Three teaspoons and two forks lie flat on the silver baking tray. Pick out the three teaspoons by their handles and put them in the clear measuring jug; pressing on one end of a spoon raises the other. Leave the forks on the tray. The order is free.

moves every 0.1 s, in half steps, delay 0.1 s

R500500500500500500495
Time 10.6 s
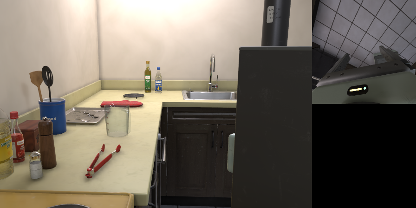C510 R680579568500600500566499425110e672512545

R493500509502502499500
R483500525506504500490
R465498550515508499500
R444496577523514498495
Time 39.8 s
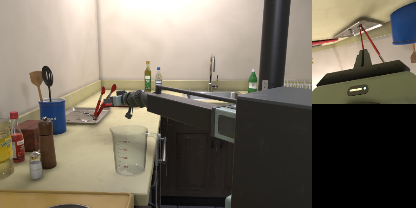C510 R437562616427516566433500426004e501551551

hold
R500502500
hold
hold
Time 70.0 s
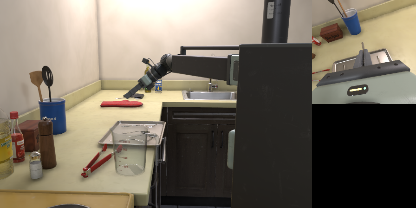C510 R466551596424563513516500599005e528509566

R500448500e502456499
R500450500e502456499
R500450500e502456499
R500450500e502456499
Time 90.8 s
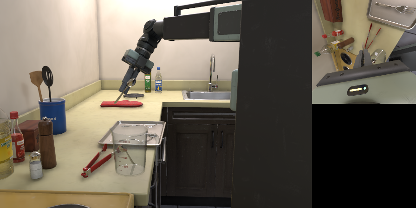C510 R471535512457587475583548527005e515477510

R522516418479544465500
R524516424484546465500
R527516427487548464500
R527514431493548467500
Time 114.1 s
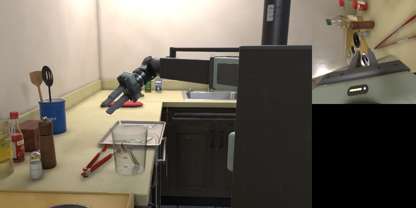C510 R457547500441554440524583551026e512511521

R494508496537448538500
R495510493536446536500
R497508492534446537500
R498506494533446539500
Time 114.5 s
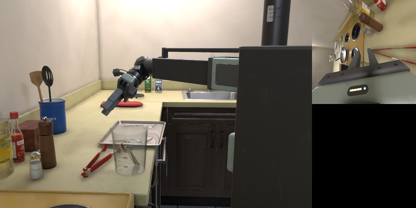C510 R455549499452556433471562573026e503511525

R501510497531446540500
R504510499529446541500
R506510498529444541500
R508510497527446539500
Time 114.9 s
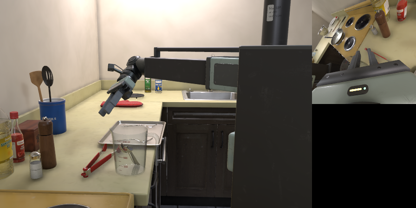C510 R456551498463559428428531563026e496511528

R508510497521452535500
R508508497516462528500
R506506500510474518500
R503502501506486511500
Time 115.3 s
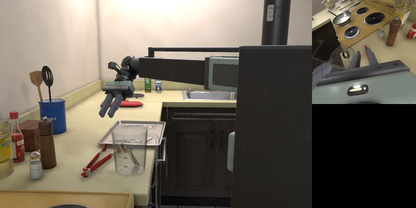C510 R457553497472562427407503538026e492511529

hold
R502500499500498500500
hold
hold
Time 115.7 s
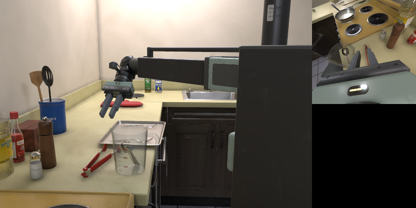C510 R457553497474562426406500533026e491511529

R500502500
R500510500e500512500
R500524500e500524500
R500536500e502538499
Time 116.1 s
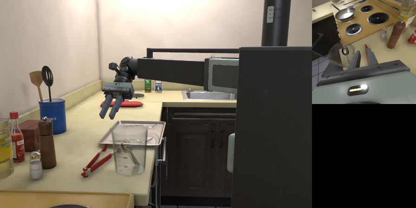C510 R457555497474562426406500533026e491512529

R500546500e501542497
R500556500e500544494
R500558500e500544494
R500552500e501544497
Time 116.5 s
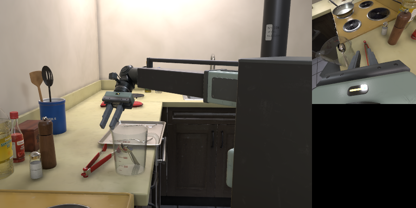C510 R457565497474563427406500533026e491521528

R500550500e499544498
R500548500e502544499
R500550500e501544497
R500550500e501544497
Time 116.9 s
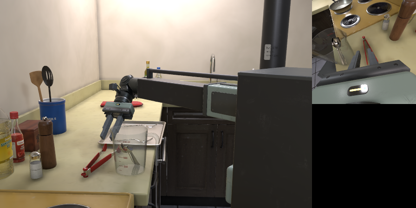C510 R457575497474563427406500533026e491531528

R500550500e501544497
R500548500e502544499
R500548500e502544499
R500548500e502544499
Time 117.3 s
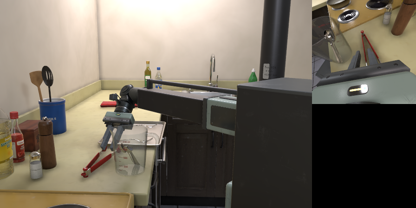C510 R457585497474563427406500533026e491541528

R500544500e503544501
R500532500e503538503
R501518502e503522503
hold
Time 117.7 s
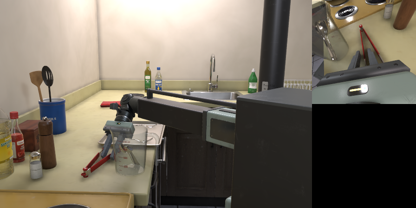C510 R457593497474562426406500533026e491551529

R502498499
hold
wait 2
R500500500500500500474
hold
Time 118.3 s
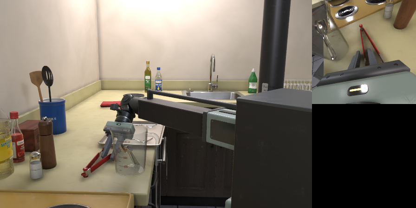C510 R457593497474562426406500533026e492551529

hold
hold
hold
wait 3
R500496500
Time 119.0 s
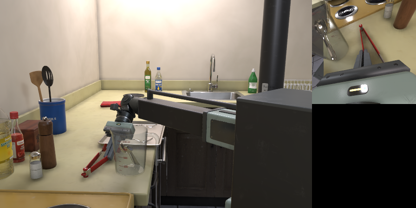C510 R457593497474562426406500534003e492551529

R500488500e500488500
R500476500e500476500
R500464500e502466499
R500452500e503460503
